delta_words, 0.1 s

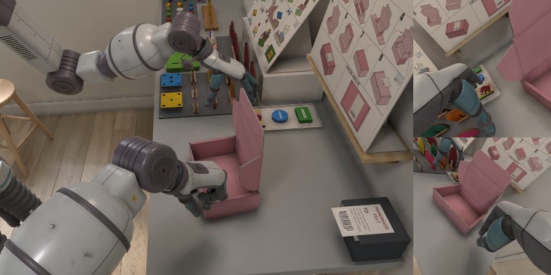R -25 663 503, 0 100 0, 85 0 52, 0, tips 21 45 154, 24 72 155, 8 54 93. L 55 677 910, 4 100 0, -100 4 -4, 109, tips 21 9 153, 30 -122 155, 6 -119 155. Base. Camera 775, -2 67 74, 100 2 0

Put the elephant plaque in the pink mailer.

R right 0 open 1t500500500i500500500m500500500 L right 23 down 21 away 24 ccw 1 tipright 3 close 18t501489501i500509500m500510500 B500500500
